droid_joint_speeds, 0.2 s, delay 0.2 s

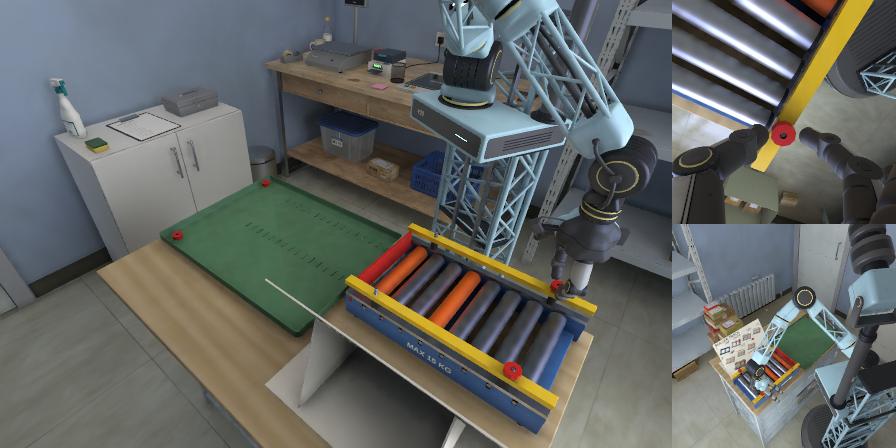R joints -37 50 51 112 -52 48 -116, 212 576 136, -3 -5 -100, -60 -80 5, 34, tips 0 -30 175, 30 125 157, 0 28 178, -30 124 157. Torso joints 626. Base. Camera 860 931 715, -30 -74 -60, -93 38 0

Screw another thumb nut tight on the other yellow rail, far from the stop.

[-0.01, 0.00, 0.00, 0.00, -0.02, 0.01, -0.07, 0.84, 0.000, 0.012, -0.003, 0.000, 0.000, 0.000, 0.000, -0.007, 0.000, 0.000, 0.000, 0.000, 0.000, 0.000, 0.000, 0.00]
